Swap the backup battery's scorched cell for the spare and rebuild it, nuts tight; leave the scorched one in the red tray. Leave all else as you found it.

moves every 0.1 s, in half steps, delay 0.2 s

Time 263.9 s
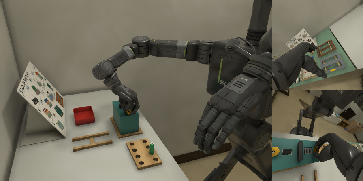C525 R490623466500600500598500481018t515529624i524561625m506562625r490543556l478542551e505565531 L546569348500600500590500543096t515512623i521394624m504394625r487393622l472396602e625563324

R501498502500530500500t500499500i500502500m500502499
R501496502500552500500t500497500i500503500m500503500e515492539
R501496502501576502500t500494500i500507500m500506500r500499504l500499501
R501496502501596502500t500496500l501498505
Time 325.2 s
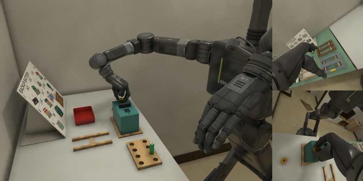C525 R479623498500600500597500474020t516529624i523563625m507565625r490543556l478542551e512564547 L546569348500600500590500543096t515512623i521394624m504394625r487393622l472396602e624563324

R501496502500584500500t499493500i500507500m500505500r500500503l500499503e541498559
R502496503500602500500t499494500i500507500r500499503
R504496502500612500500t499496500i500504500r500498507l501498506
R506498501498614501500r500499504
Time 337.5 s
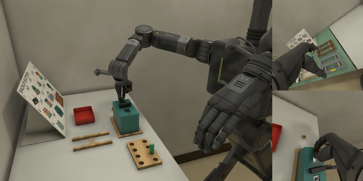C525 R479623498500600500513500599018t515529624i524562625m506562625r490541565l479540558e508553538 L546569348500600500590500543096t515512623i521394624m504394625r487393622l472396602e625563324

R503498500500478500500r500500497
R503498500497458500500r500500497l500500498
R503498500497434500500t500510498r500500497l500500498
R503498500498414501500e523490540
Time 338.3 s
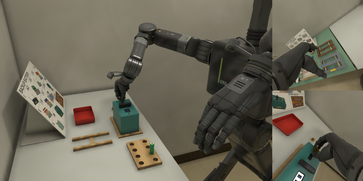C525 R479623497500600500435500576017t516530624i524562626m506562626r490541558l479540553e515552551 L546569348500600500590500543096t515512623i521394624m504394625r487393622l472396602e625563324

R506498501498382501500l500501499
R507498503500386500500r499501499
R507498503500396500500
R504498502498402501500
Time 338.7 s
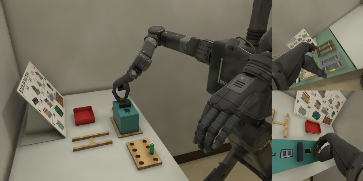C525 R480623498500600500400500504017t516531624i523563625m506562626r490542556l478541551e532560570 L546569348500600500590500543096t515512623i521394624m504394625r487393622l472396602e625563324

R504500502497410500500
R504500502499416498500
R504500502499418498500
R502500503499420498500
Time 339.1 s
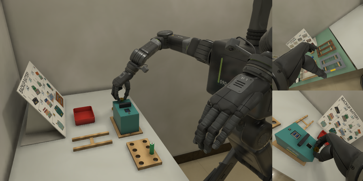C525 R480623498500600501419500442017t515531624i523563625m506563626r490542556l478542551e542566577 L546569348500600500590500543096t515512623i521394624m504394625r487393622l472396602e625563324

R503500505499422498500
R503500505499420498500
R501500504498414497500
R501498504498406497500
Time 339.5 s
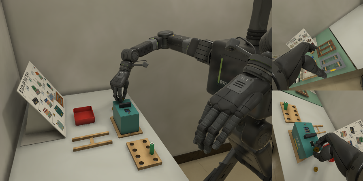C525 R480623498499600501463500407017t515531624i523563625m506563626r490542556l478542551e540565576 L546569348500600500590500543096t515512623i521394624m504394625r487393622l472396602e625563324

R501498504500398497500t499512496i499490497m500490496r500501499
R502498503500390497500
R501498504500384497500
R500498503500382497500
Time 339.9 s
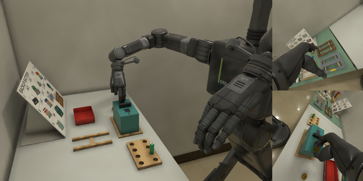C525 R480623498499600500532501405017t514531624i524562625m506563626r490543556l478542551e528561567 L546569348500600500590500543096t515512623i521394624m504394625r487393622l472396602e625563324

R500498503500390497500
R500498503500404497500t502513496i499493498e446492426
R501498502502422499500t502511497m500491497
R501498502502444499500t502510497i499495498m500492497e475486457
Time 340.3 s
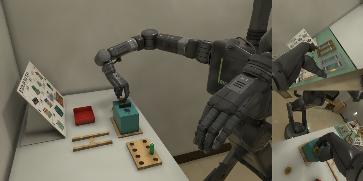C525 R479623498500600499589500455017t513530624i524561625m506563626r490543556l478542551e515560551 L546569348500600500590500543096t515512623i521394624m504394625r487393622l472396602e625563324

R501498502500466500500t502508498i499495499m500493498
Rt501509498
Rt501511497m500493497
Rt501513497i499493498m500492497
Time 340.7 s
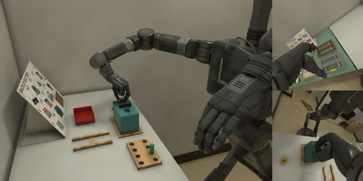C525 R479623498500600499598500481018t515530624i524562625m506562626r490543556l478542551e511558546 L546569348500600500590500543096t515512623i521394624m504394625r487393622l472396602e625563324

Rt501514496i499493497m500491496
Rt501510497i499495498m500494497
Rt500503499i500499499m500498499
R501498502500504500500t500499500i500501500m500501500
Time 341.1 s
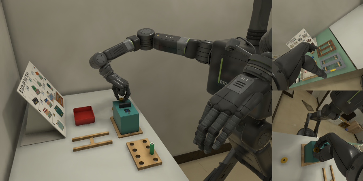C525 R479623498500600499598500481017t515530624i524561625m506562626r490543556l478542551e511558546 L546569348500600500590500543096t515512623i521394624m504394625r487393622l472396602e625563324

R502498503500512500500t500498500i500501500m500501500
R502498503500522500500t500498500i500502500m500502500
R503498500500542500500t500497500i500503500m500502500
R503496500500564500500t500494500i500507500m500507499r500499502l500499502e526500541
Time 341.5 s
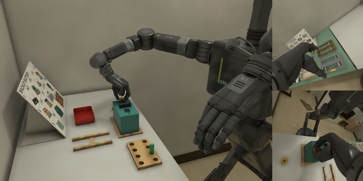C525 R479623499500600500597500474021t514528624i524563625m506565626r490543556l478542551e512559547 L546569348500600500590500543096t515512623i521394624m504394625r487393622l472396602e625563324

R503496500500588500500t501496500r500498504
R504496499500604500500m500504499r500499503l501498505
R504496499500612500500r500499506l501499503
R504496499498614501500m500499500
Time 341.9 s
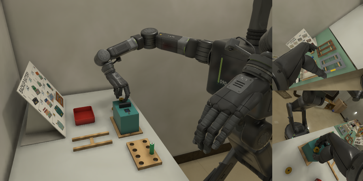C525 R479623499500600501567500426033t515523624i524570625m506571625r490541559l478540554e520560558 L546569348500600500590500543096t515512623i521394624m504394625r487393622l472396602e625563324

R502496499498614501500r500500504l500500502
R500496497498608501500r500500502
R500496497498600501500r500500502l500500502
R502498496498590501500l500500502
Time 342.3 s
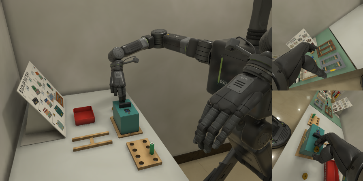C525 R479623499501600501495501400032t515523624i524570625m506570625r490541564l478539557e534563572 L546569348500600500590500543096t515512623i521394624m504394625r487393622l472396602e625563324

R503498498500582500500
R502498499500580500500r500499501l501500501
R500498497500580500500l501500501
R500498497500580500500
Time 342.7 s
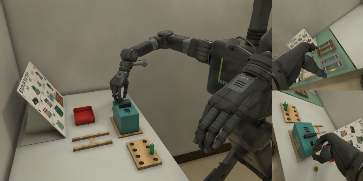C525 R480623498501600500438501421032t515523624i524570625m506570625r490540566l478539559e543566577 L546569348500600500590500543096t515512623i521394624m504394625r487393622l472396602e625563324

R499498498501584502500
R499498498501588502500
R497496500501598502500e443480464 Le499500498
R499498498500608500500
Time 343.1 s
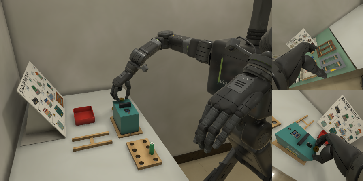C525 R480623498500600500405500469032t515523624i524570625m506570625r490540566l479539559e540565576 L546569348500600500590500543096t515512623i521394624m504394625r487393622l472396602e625563324

R499498498500614500500e411472425
R499502498502614499500e408474410
R497498500502616499500e416472407
R500498500503616498500
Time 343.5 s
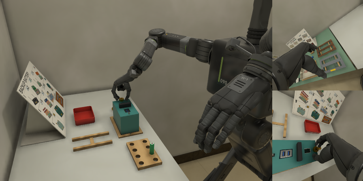C525 R479623498500600498410501544032t515523624i524570625m506570625r490540566l479539559e524560563 L546569348500600500590500543096t515512623i521394624m504394625r487393622l472396602e625563324

R503498500503616498500e440490415
R503500500502614496500e453478418
R503500500502602499500e467472435
R501498502502586499500e478470447
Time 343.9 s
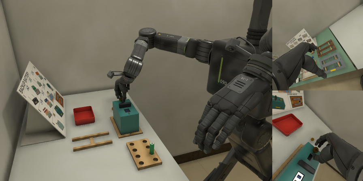C525 R479623498500600499470501595032t515523624i524570625m506570625r490540566l479539559e511557546 L546569348500600500590500543096t515512623i521394624m504394625r487393622l472396602e624563324

R503498500500556497500
hold
R503496500500506500500
hold
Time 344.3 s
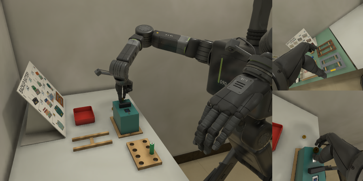C525 R479623498500600500513500599032t515523624i524570625m506570625r490540566l479539559e509553539 L546569348500600500590500543096t515512623i521394624m504394625r487393622l472396602e624563324

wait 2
Rt500504500i500496500m500496500
hold
Ri500496500m500496500
Rt500503500i500496500m500496500
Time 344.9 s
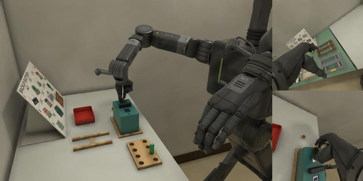C525 R479623498500600500513500599029t515525624i524568625m506568625r490540566l479539559e508553539 L546569348500600500590500543096t515512623i521394624m504394625r487393622l472396602e624563324

Rt500503500i500496500m500496500
Rt500500501i500496500m500496500
Rt500498500i500496500m500496500
Ri500498500m501496500
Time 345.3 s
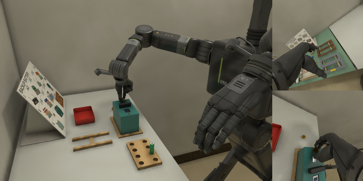C525 R479623498500600500513500599021t515527624i524563625m506563625r490540566l479539559e508553539 L546569348500600500590500543096t515512623i521394624m504394625r487393622l472396602e624563324

Ri500501500m501496500
Rt500503500i499499500m500500499
Rt501509499i499496499m499498499r500501498l500500499
Ri499495499r500500497l500500497
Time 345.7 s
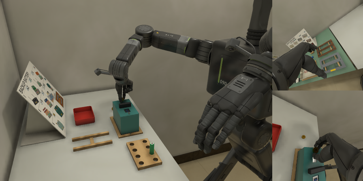C525 R480623498500600500513500599021t515526624i524562625m507560625r490540566l479539559e508553539 L546569348500600500590500543096t515512623i521394624m504394625r487393622l472396602e624563324

R500498500500488500500t501508498m500497499r500500497
R501498502500470500500t501509498i499494498m500496498r500500497l501501497
R501498502500446500500m500495498r500500497
R501498502500426500500t500509498i499493498r500500497l501501498e517490532
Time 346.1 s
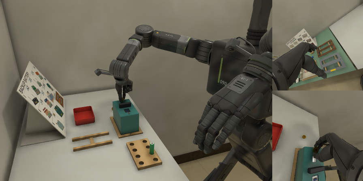C525 R479623498500600500504500600017t515529624i524562626m506560625r490540563l479540556e509553540 L546569348500600500590500543096t515512623i521394624m504394625r487393622l472396602e624563324

R501498502498408501500t500511497i499493498m500495498r500500497l500500498
R501498502498392501500l500500498
R503498500500384500500t500512497i499492498m500494498r500501497l500500498e553510583
R503498500500382500500t501514496i499491497l500501498
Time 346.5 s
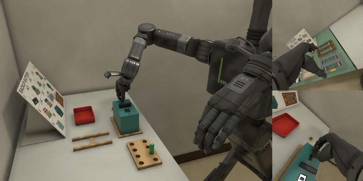C525 R479623498500600499445501583017t515529624i523561625m506560625r490540559l479540554e514552549 L546569348500600500590500543096t515512623i521394624m504394625r487393622l472396602e624563324

R503498500500382500500t501515496i499490497m500493497
R503498500500384500500r500501499l500501499
R504498499498390501500
R504498499498398501500t500514496r500501499
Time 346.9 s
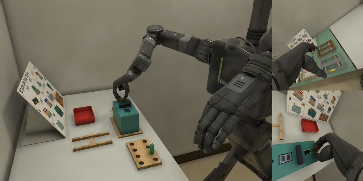C525 R479623498501600500401501516016t515530624i524561626m507560625r490541557l478542552e529558568 L546569348500600500590500543096t515512623i521394624m504394625r487393622l472396602e624563324

R506500501497406500500
R506500501499410498500
R503500500499416498500r499501499
R503500500499420498500
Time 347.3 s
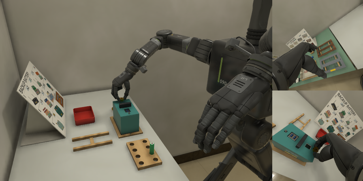C525 R479623498500600501414500449016t515530624i524562626m507560625r490542556l478542551e542565577 L546569348500600500590500543096t515512623i521394624m504394625r487393622l472396602e624563324

R504500502499420498500
R504500502499420498500
R502500503499416498500
R502500503500408497500
